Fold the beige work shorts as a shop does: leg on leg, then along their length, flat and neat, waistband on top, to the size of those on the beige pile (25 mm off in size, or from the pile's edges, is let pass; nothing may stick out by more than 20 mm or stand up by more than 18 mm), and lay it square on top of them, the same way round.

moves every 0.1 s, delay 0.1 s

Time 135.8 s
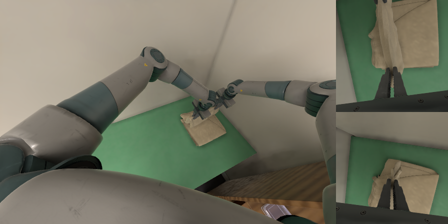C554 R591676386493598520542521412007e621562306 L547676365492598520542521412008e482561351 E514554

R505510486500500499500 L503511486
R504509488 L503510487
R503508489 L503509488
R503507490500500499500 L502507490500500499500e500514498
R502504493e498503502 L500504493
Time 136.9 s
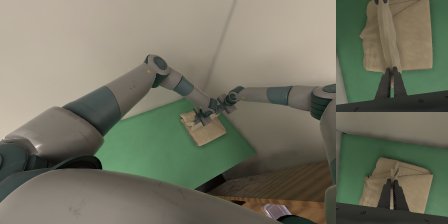C554 R594682379494598520543520412007e624563304 L550682359494598520543521412008e484567349 E514554

R500500497 L499500498
R501503495501500499500e501509498 L500503495
R502505493e503514496 L500505493
R502506492501501498500e503514495 L501506492500500499500
R502507491 L502507491
R502508491 L502508490500500499500
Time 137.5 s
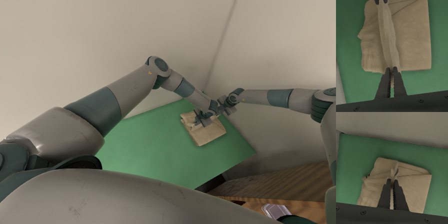C554 R594684377495598520543520412007e625565302 L551684357494598520543521412008e485568348 E514554

R502508490500500499500 L502509490500500499500
R503509489500500498500 L502509490e499517496
R504510488 L503510489501500499500e496519496
R504510488501500498500e503512494 L503510488501500498500e497521496
R504510487501500498500e506515490 L503510487
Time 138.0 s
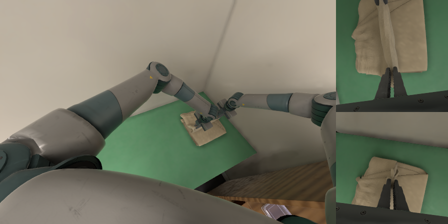C554 R596689373497598520543520412007e627567300 L552689352496598520543520412008e486574347 E514554

R504510487 L503510486500500498500
R505510486501500498500 L504510486
R505510487 L504511486
R504511486501500498500 L504511486500500499500
R504511486 L504511487501500498500e501518493
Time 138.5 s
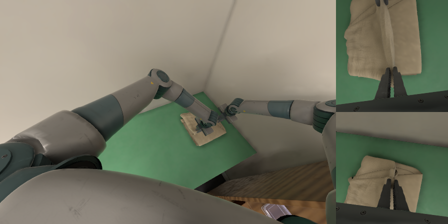C554 R598694368499598522544520412007e630572296 L555694347499598521543519412008e487579345 E514554

R505511486501500498500 L504511486e498523492
R505510487 L503510486501500498500e498520493
R505509486501500498500 L504509486e501517492
R505507486 L504507486501500498500e504511493
R505506486 L504506485
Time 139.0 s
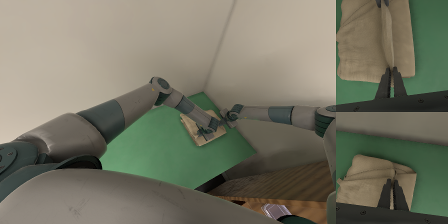C554 R601699362501597523544520412007e632575293 L557699341501598522544519412008e487587342 E514554

R505505486500501499500 L504504486
R505504486 L504504486
R505503487500500499500e505507492 L504503486
R504502488e506509490 L504502487
R504501488e506509489 L503501488e502511494
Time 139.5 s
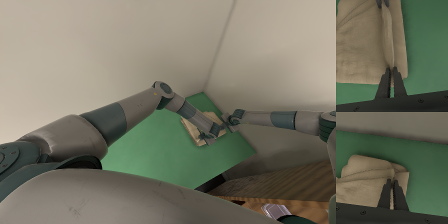C554 R603702356502597523544519412007e634576289 L560702335502597523544519412008e489590339 E514554

R504500489e505506491 L503501489e499513494
R504500490 L502501489e498513494
R502500493 Le499509496
hold
hold
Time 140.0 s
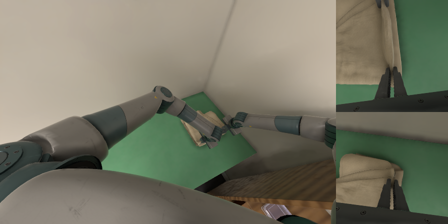C554 R605703352502597523544520413007e637578285 L561703331502597523544519412008e489594337 E514554

hold
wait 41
Re494494510
Re492487515
Re489483520
Re488483521
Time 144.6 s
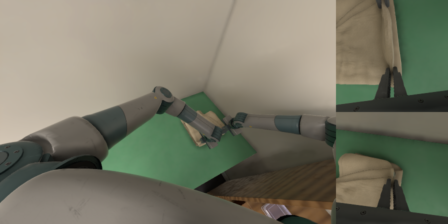C554 R605703352502597523544520413007e637576287 L561703331502597523544519412008e489595337 E514554

Re488484519
hold
hold
hold
hold
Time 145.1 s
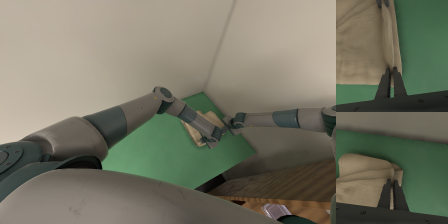C554 R605703352502597523544519413007e634571292 L561703331502597523544519412008e489595336 E514554

R501499497498501498512 L500499496498500499512
R503499494496501497526 L502499493496500498526
R503497492494501497500e496501504 L503497492493500498500
R502494491492501498510e498500502 L503495492492501498510
R502492491491501499500e499499501 L502492492492501499500
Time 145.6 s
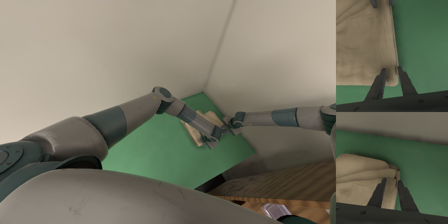C554 R606703350505598519544515411033e633570294 L562703329504598518544515412034e488595337 E514554

R502491491491501499500e497498504 L503491492492501499500
R502492491492500499500e499500501 L503492491492501499500
R502494491493500500500e500504499 L503495491493501499500
R502497491494500500500e500507498 L503497491493500499500
R503500491494501500503e499509498 L502499491494500500500
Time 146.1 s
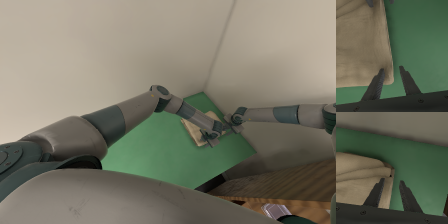C554 R608700347506600506543503410043e633569293 L564700326505600506543503410044e487594338 E514554

R502502491494501500500e498512498 L501502492494500500500
R502503492494500500500e497513499 L501504493494500500500
R501505493495500499500e497513498 L501505494495500499500
R500506494e496514500 L501506494497500499500
R500506495e497511499 L500506495
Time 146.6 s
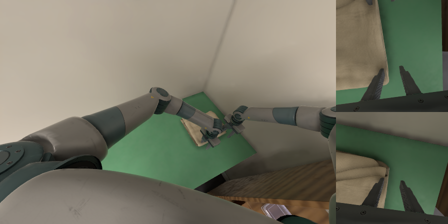C554 R609702343506600496543494410046e633573292 L565702322505600496543494410044e486596337 E514554

R500505497e497509500 L500506496
hold
R500501499 L499502499
R499500499
hold
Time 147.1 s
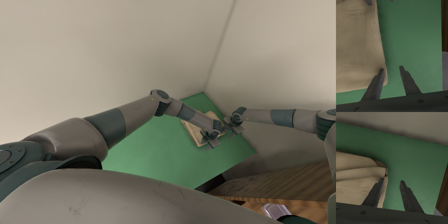C554 R609704342506600495543493410046e633576292 L566704321506600495543493410044e487598336 E514554

L499499499
hold
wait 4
R499492500 L499492499
R498486501 L499485500501500500500
R498480503 L498479501502500499500
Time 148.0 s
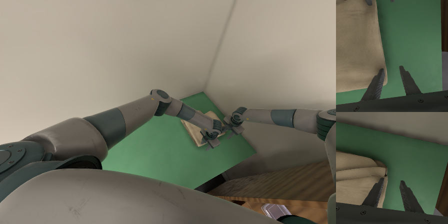C554 R609703342506600496543493410046e633576291 L566703321506600495543493410044e487598336 E514554

R497478504500500501503 L497477501503500499505
R496477505501500501500 L497477503503501499500
R495477506501500501504 L497477503503501499505
R495477508502501501500 L497476505503500498500
R494476510502501502505 L495475506504500497506
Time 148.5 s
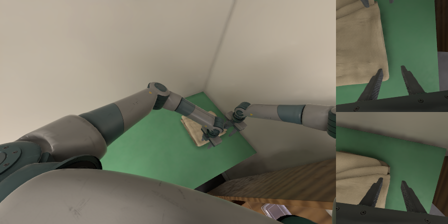C554 R608694345505600497543495410054e635570291 L565693323507600500542497409054e485592341 E514554

R494475513 L493475509504500496500
R492475514502500502505 L491474511504501497505
R491474516502501501500 L489474514504501497500
R491474518502501502506 L487474517504500497505
R490475520502501502500e493489511 L485476519504500496500
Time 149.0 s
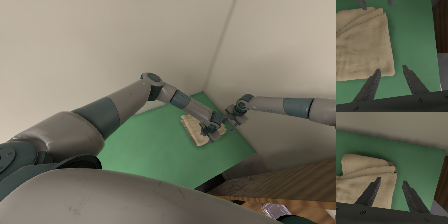C554 R606683351503600500541499409070e637565291 L562682328513599506541500409070e479584347 E514554

R490476522502501502505 L483477521504500496505e477482514
R489477524502501501500 L482478523504500497500e475480514
R489478525502501501505 L481479525504501497505
R489480526502500501500 L480481526504501497500
R488482526502500502504 L479483527504500497504
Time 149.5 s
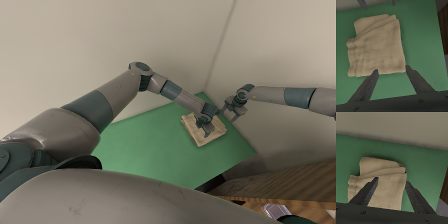C554 R602673362500600503540503408080e634559295 L555672338518598512541504409080e468575353 E514554

R489484526503501502500 L478484528503500497500
R488485526503501501503 L478487527503500497504
R490486525502501501500 L479489526503500497500
R489488523502500501503 L481490524503500497500
R490490521 L482492523503500498500e478490504
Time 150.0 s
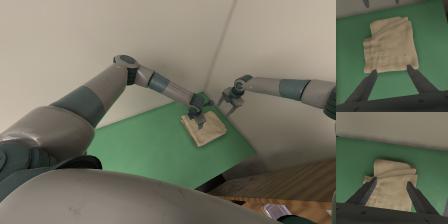C554 R598666374498600506539506408090e629558300 L546666351523596517541506409088e454570357 E514554

R491492519 L484493520502500498500
R494495512501501500500 L489496513
R497497505 L494498505501501500503
hold
hold
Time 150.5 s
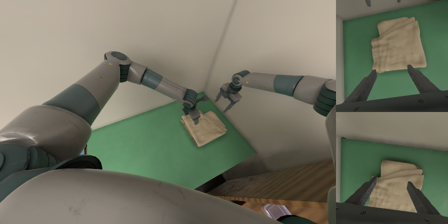C554 R595664381497600507538508408090e625559304 L541664358525595519541508409091e447567358 E514554

hold
L499499499
hold
hold
L497502503499499500495
L496506507499499501488
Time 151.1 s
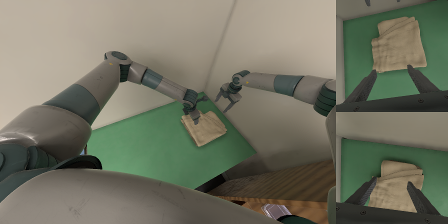C554 R595664381497600507538508408090e625558304 L541664358525595519541508409090e447567358 E514554

L494510510498500502500
L493512512498500503492
L493513513498500503500
L493514513497500503491
L492516513497500504500
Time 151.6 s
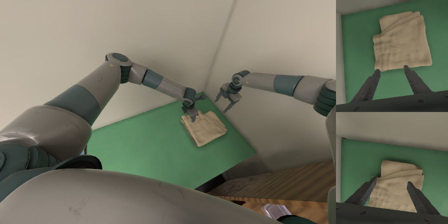C554 R595664381497600507538508408090e625558304 L539669363521596517541507409061e447569358 E514554

L492517514497499504490
L493519513497499504500
L493520513497500504489
L493521513497500504500
L493521512497500504491
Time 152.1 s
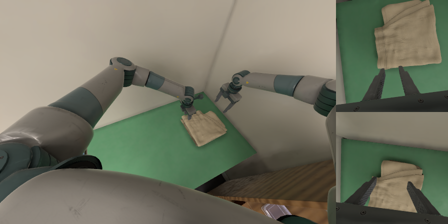C554 R595664381497600507538508408090e625558304 L536678370514598511541504409041e450573357 E514554

L494521511497499504500
L495521510497500504497
L495522508497500504500
L496521507497500504500
L497520506497500504500
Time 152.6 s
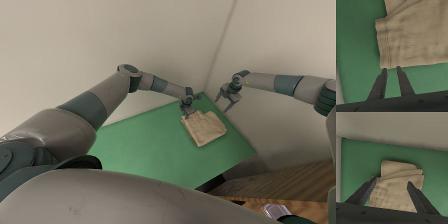C554 R595664381497600507538508408090e625558304 L534689375508600506541502409029e455579355 E514554

L497520506497500504497
L497519505498500503500
L497518503498500503500
L497516502498500503500
L498513501
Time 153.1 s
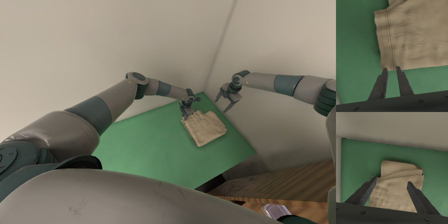C554 R595664381497600507538508408090e625558304 L533698378502600501541500409026e462586351 E514554

L498508501499500501500
hold
hold
L498499499500500500497
L498499499500500500508
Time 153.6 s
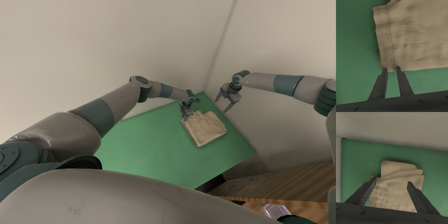C554 R595664381497600507538508408090e625558304 L533701378501600500541499409026e465589349 E514554

hold
L499499499
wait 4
L499498498
hold
hold
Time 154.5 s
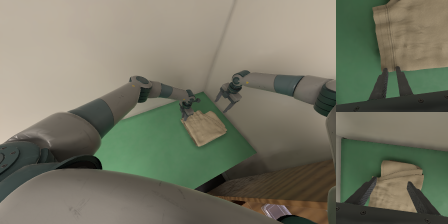C554 R595664381497600507538508408090e625558304 L533701378500600499541499409024e465589349 E514554

hold
L499499499
L499502499
L499504499
L499506498
L499506499
L499506499
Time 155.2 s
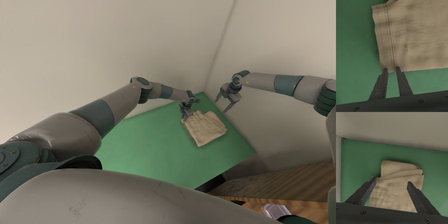C554 R595664381497600507538508408090e625558304 L533703378500600499541499409024e466590348 E514554

L499506499
L499506498
L499506499
L499506499
L499506499
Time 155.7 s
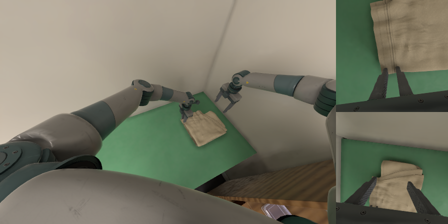C554 R595664381497600507538508408090e625558304 L533706378500600499541499409024e467593347 E514554

L499506499
L498505499
L498504499
hold
L499502499
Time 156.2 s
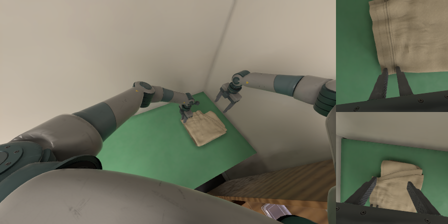C554 R595664381497600507538508408090e625559304 L533708378501600499541499409024e468595346 E514554

L498503499
L498503499
L498503499
L498503499
L498503498
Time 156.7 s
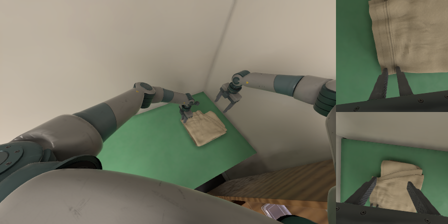C554 R595664381497600508538508408090e625559304 L533709379501600499541499409024e469595345 E514554

L498503498
L498503498
L498503499
hold
hold
L498496498
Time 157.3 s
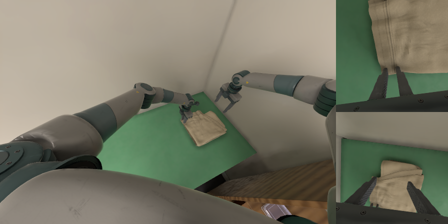C554 R595664381497600508538508408090e625559304 L533710379501600499541499409024e469596345 E514554

L498489498501500501500
L498483499
L499479499
L499475499
L499473498501500500509
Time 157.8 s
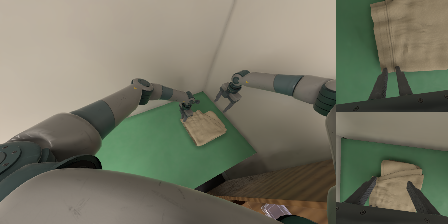C554 R595664381497600507538508408090e624558304 L533704378500600500541500409024e467592347 E514554

L499472498502500499500
L500472497503500497517
L501471496504500495500
L502471492504500494510
L502470489504501494500
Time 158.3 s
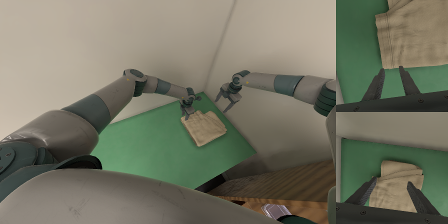C554 R595664381497600507538508408090e625558304 L533692377504600505541503409052e460583352 E514554

L502470486504501494509
L503471484504500494500
L503472482504500494509
L503474480504500495500
L503475479504500495508
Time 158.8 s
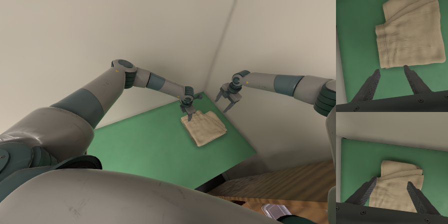C554 R595664381497600507538508408090e625558304 L535679371514598512541505409070e451575356 E514554

L503476478504500495500e491489503
L503478477504500495507e492489503
L503480478504500495500
L503483479503500496505
L503485480503500496500
